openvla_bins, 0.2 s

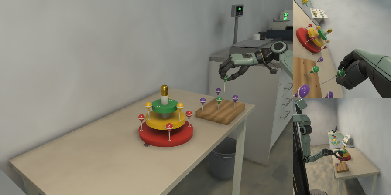R 408 -107 1238, -42 62 67, -90 -36 -23, 20, tips 20 37 148, 31 77 149, 8 76 150, -13 51 68. Camera 547, -6 -94 -35

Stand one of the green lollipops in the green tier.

105 122 120 128 141 133 12 128 128 128 128 128 128 128 128 128 128 128 128
